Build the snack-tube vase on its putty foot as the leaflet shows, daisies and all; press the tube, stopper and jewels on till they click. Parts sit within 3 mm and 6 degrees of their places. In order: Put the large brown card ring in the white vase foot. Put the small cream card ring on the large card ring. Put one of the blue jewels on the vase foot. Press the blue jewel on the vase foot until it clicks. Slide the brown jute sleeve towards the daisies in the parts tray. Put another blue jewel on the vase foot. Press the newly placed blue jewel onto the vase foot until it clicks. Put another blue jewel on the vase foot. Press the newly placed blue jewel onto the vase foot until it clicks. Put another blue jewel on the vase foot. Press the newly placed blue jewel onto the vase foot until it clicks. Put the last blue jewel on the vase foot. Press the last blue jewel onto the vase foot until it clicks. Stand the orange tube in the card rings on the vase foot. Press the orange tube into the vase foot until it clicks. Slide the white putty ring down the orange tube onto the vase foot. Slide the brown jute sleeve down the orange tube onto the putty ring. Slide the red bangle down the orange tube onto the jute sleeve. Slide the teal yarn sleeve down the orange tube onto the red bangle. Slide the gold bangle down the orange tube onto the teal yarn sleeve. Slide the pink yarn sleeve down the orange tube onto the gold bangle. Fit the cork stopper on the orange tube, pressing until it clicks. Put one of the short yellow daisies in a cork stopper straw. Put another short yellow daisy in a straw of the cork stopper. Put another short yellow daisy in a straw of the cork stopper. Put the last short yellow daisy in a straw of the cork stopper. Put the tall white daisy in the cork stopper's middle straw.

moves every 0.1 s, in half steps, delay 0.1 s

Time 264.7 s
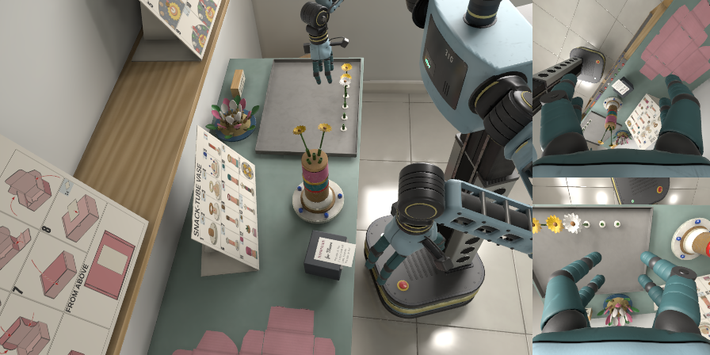C554 R515773546510599490478493403050t519467631i519533631m481533631r481467631e572686588 L538704342500600500411500454112t519566631i519434631m481434631r481566631e606682336

R548552622512552502500e566486503
R550554624510552503500
R548554622510550503500
R548554622510550503500
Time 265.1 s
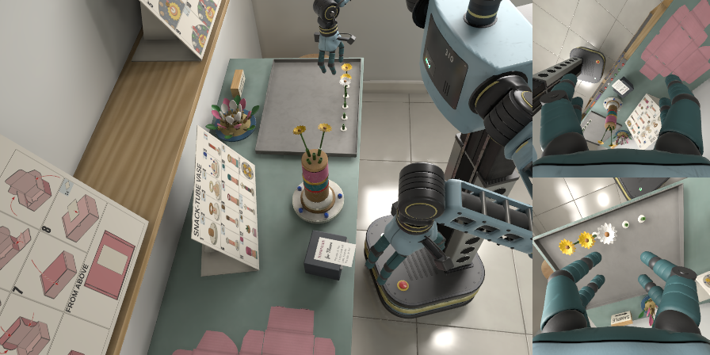C554 R522780565506600493453497412050t519467631i519533631m481533631r481467631e580685588 L538704342500600500411500454112t519566631i519434631m481434631r481566631e607682336

R548556622509550505500
R548562620509550505500
R544568611509548505500e499512502
R535570588508538506500
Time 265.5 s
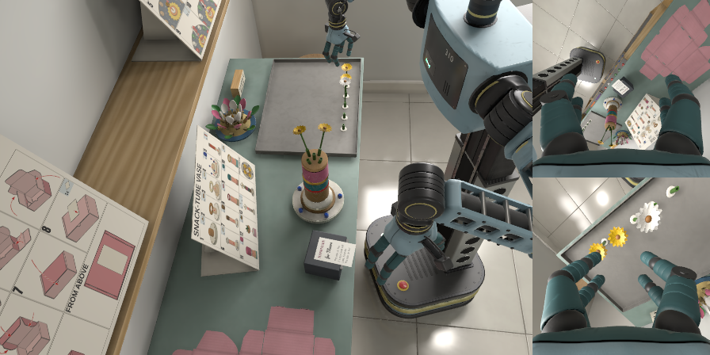C554 R530790585503600496429499429050t519467631i519533631m481533631r481467631e584683588 L538704342500600500411500454112t519566631i519434631m481434631r481566631e606682336

R525566560506526505500
R514544533
R505522515
hold
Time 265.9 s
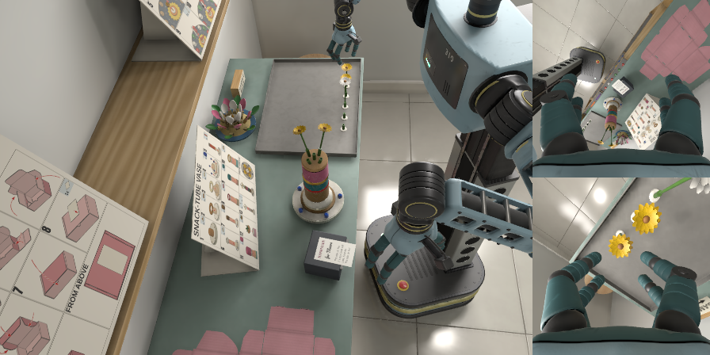C554 R534801597500600499418500443050t519467631i519533631m481533631r481467631e581686588 L538704342500600500411500454112t519566631i519434631m481434631r481566631e606682336

hold
hold
hold
hold
hold
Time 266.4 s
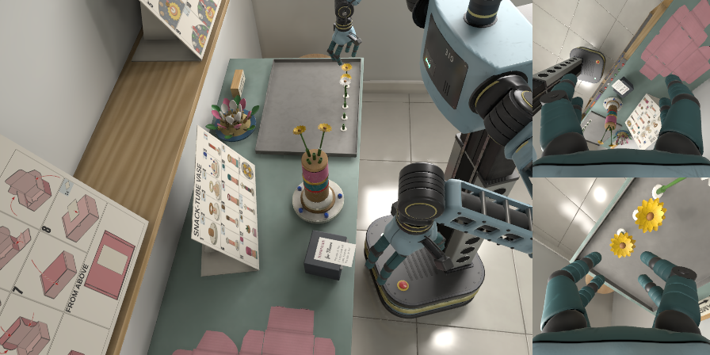C554 R534802598500600500418500443050t519467631i519533631m481533631r481467631e580686588 L538704342500600500411500454112t519566631i519434631m481434631r481566631e606682336

R501500496
hold
hold
hold
hold
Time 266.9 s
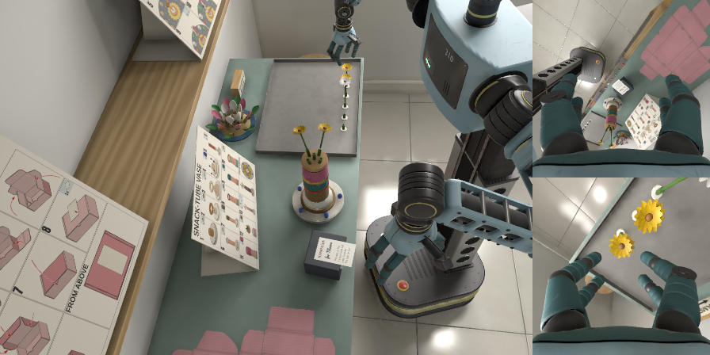C554 R534802598500600500418500443050t519467631i519533631m481533631r481467631e580686588 L538704342500600500411500454112t519566631i519434631m481434631r481566631e606682336

R501520498
R501542498
R501560498e430518498
R501568498e420524492
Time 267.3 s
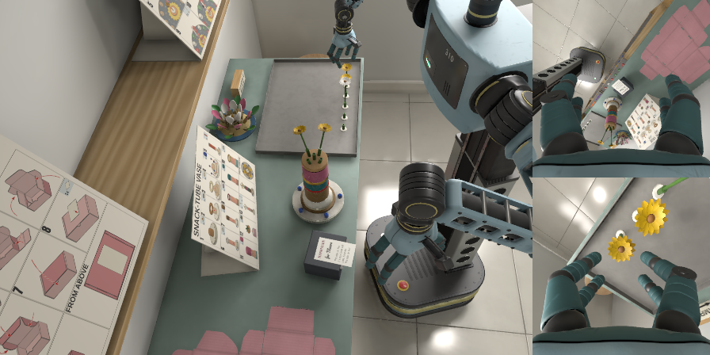C554 R534807597500600500418500443050t519467631i519533631m481533631r481467631e577687588 L538704342500600500411500454112t519566631i519434631m481434631r481566631e606682336

R501570498
R501566498
R501552498
R503538500
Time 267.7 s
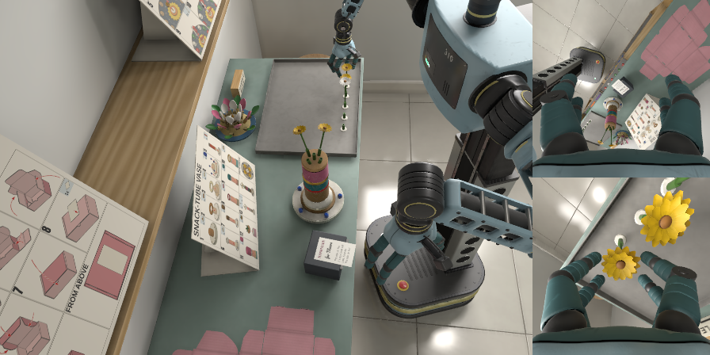C554 R534818597500600500418500443050t519467631i519533631m481533631r481467631e564692587 L538704342500600500411500454112t519566631i519434631m481434631r481566631e607682336

R503522500
hold
hold
Rt500505500i500495500m500495500r500505500
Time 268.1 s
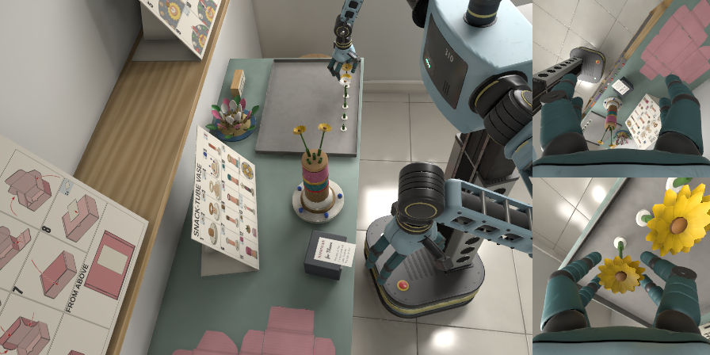C554 R534822597500600500418500443050t519467631i519533631m481533631r481467631e559695585 L538704342500600500411500454112t519566631i519434631m481434631r481566631e607682336

R503500500
Rt500505500i500495500m500495500r500505500
Rt500506500i500494500m500495500r500505500
Rt500506500i500494500m500495500r500505500
Rt500506500i500494500m500495500r500505500
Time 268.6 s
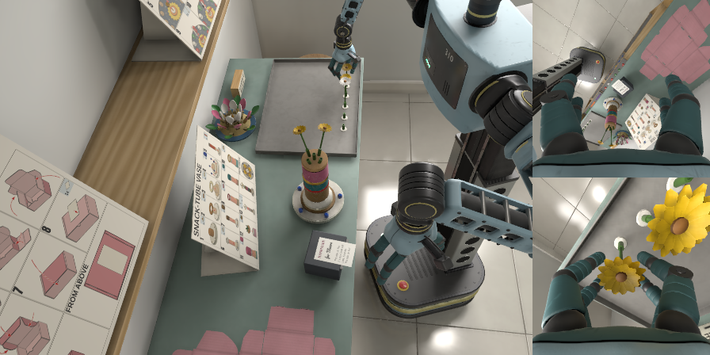C554 R534822597500600500418500443040t519472631i519528631m481528631r481472631e559696585 L538704342500600500411500454112t519566631i519434631m481434631r481566631e607682336

Rt500506500i500494500m500495500r500505500
Rt500506500i500494500m500495500r500505500
Rt500506500i500494500m500495500r500505500
Rt500506500i500494500m500495500r500505500
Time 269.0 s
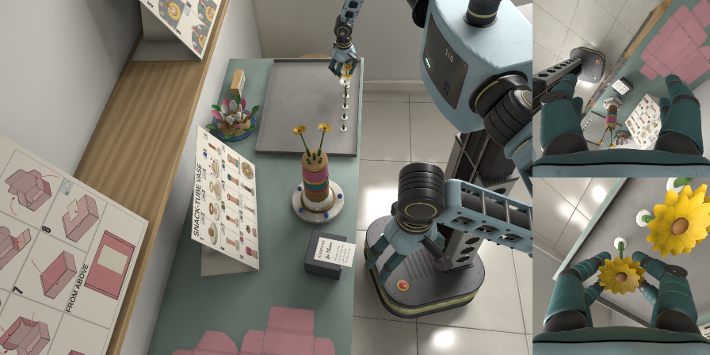C554 R534822597500600500418500443023t519481631i519520631m481522631r481479631e559696585 L538704342500600500411500454112t519566631i519434631m481434631r481566631e607682336

Rt500506500i500494500m500495500r500505500
Rt500506500i500494500m500495500r500505500
Rt500506500i500494500m500495500r500505500
Rt500506500i500494500m500495500r500505500
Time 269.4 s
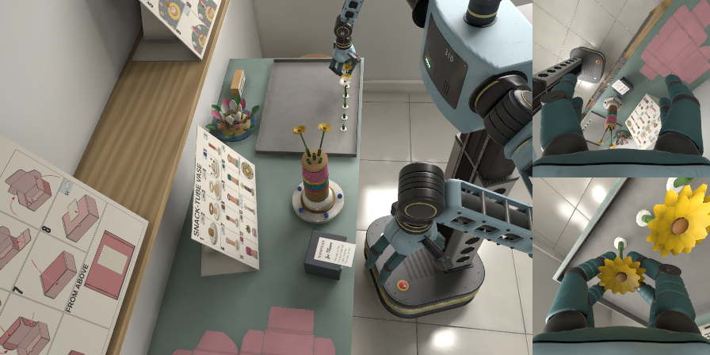C554 R534822597500600500418500443011t519487631i519514631m481517631r481484631e559696585 L538704342500600500411500454112t519566631i519434631m481434631r481566631e607682336

Rt500506500i500494500m500495500r500505500
Rt500505500i500494500m500495500r500505500
Rt500501499i500499499m500495500r500505500
Rm500495500r500505500
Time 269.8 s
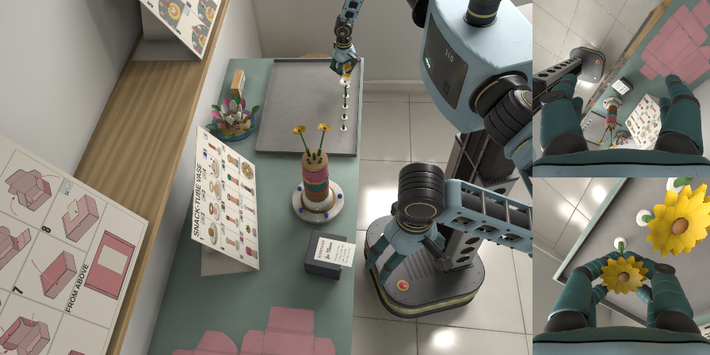C554 R534822597500600500418500443002t519492632i519510632m481511631r481489631e559696585 L538704342500600500411500454112t519566631i519434631m481434631r481566631e607682336

Rm500495500r500505500
Rt500503499i500495498m500498499r500502499
Rt500504498i500494498m500498498r500502498
Rt500504499
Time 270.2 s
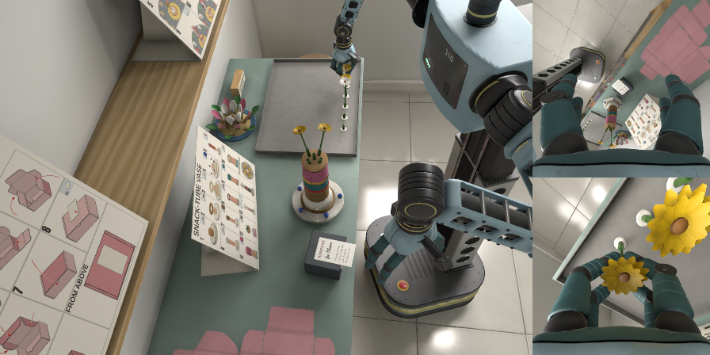C554 R534822597500600500418500443003t519492631i519511631m481507631r481493632e559696585 L538704342500600500411500454112t519566631i519434631m481434631r481566631e607682336

Rm500498499
hold
hold
R501476498
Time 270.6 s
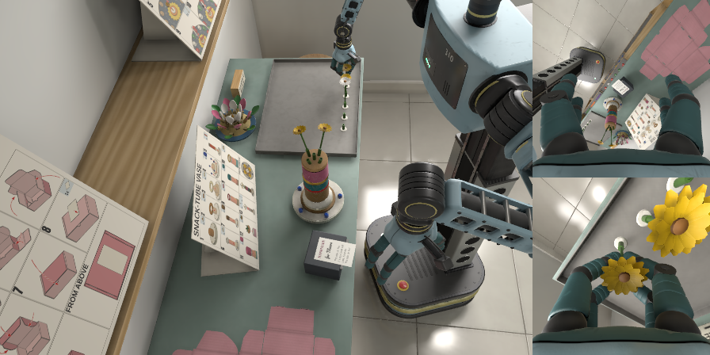C554 R534822597500600500418500443001t519493631i519510631m481507630r481493630e559696585 L538704342500600500411500454112t519566631i519434631m481434631r481566631e607682336

R501450498
R503416500e571446518 Le500502500
R503390500
R503368503
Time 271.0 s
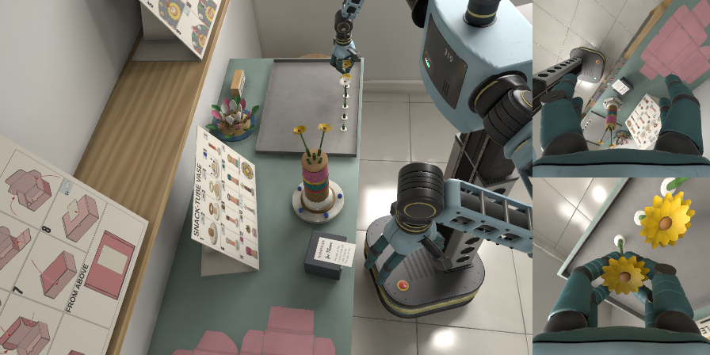C554 R534816597500600500418500443001t519493631i519510631m481507630r481493630e565691587 L538704342500600500411500454112t519566631i519434631m481434631r481566631e607682336

R500358503500500500500
R500354503
R502354501e591440486
R503354500e588448480
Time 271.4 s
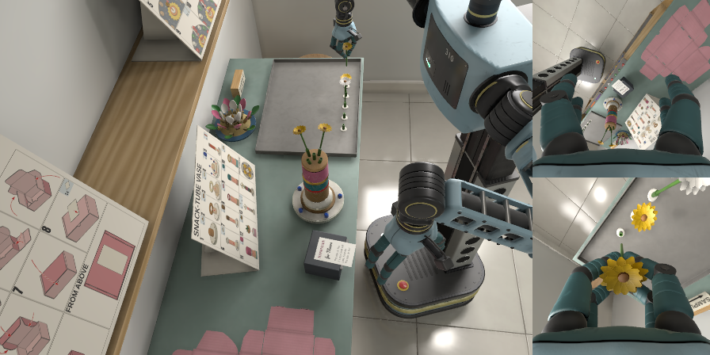C554 R534793597500600500417500444001t519493631i519510631m481507630r481493630e582678588 L538704342500600500411500454112t519566631i519434631m481434631r481566631e606682336

R503358500
R503376500
R503400500
R503436500
